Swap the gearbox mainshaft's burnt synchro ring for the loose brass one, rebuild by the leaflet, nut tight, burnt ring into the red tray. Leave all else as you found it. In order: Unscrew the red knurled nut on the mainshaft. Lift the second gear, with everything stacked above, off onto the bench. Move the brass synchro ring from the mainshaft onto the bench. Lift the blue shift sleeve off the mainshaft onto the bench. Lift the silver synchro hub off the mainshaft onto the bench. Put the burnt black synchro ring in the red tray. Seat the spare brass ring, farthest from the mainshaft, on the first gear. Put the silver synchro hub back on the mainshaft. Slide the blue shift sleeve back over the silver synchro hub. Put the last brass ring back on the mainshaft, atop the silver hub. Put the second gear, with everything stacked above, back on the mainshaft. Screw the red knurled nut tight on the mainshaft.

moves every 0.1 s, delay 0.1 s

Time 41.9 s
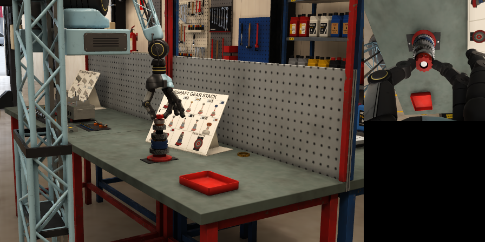C510 R474581786501600500581499558031t500471675i530595676m500525678r470595676e437402777

R499500501499450500500m500478492
R499500501499448500500
R498500500500446501500t500514496m500479493
R498500500500446501500
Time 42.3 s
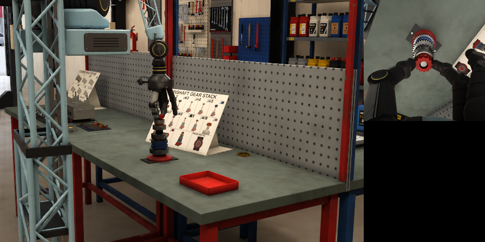C510 R474581786501600500521500598031t500470676i530594676m500524678r470594676e448400773

R499500500500446501500e519497492
R498499500499446500500
R498498500499451500500t500512496m500480493
R499498499500461501500m500481493
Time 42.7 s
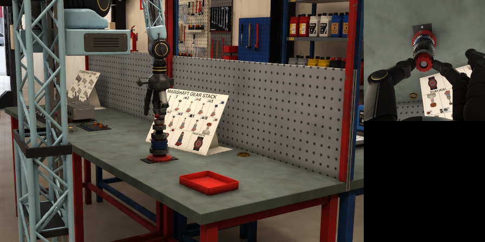C510 R474580787501600500445501584031t500470676i530594676m500524678r470594676e454398770

R499498499500475501500t500512496m500483494
R499499499500489500500
hold
R500499499500500500500t500513496m500480493
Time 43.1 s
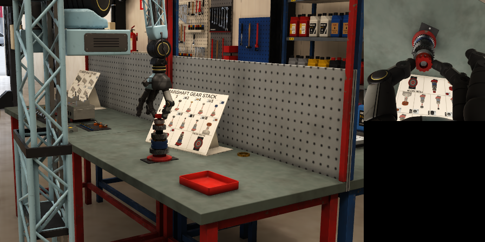C510 R474580787501600500422500563031t500470676i530594676m500524678r470594676e456398769

R500499499
R500500499500506500500t500508498m500489497
R500501500500516500500t500501500m500499500
R500501500500530500500t500499500m500501500
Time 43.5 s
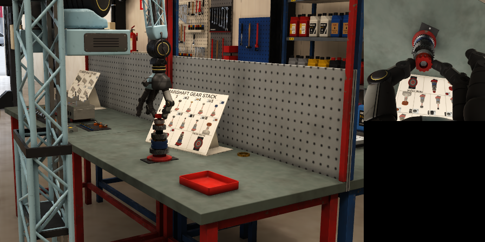C510 R474580786501600500424500565031t500470676i530594676m500525678r470594676e456398769

R500501499500544500500t500499500
R500501499500553500500t500499500e483504508
R500501499500556500500t500499500m500501500
R501500500500555499500t500495500i500502499m500504500r500502499e475505511
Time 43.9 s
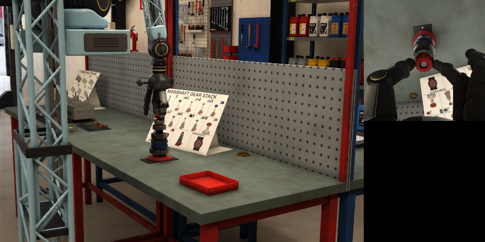C510 R474581786500600500472500596035t500468676i530594676m500527678r470594676e452399771

R501500499500554499500m500505500e472506512
R500500499500552500500t500497500i500505498r500505498e471507512
R500500499501550500500t500500499i500515492m500503500r500514493
R501500500501549499500t500501500i500517490r500517491e475507509
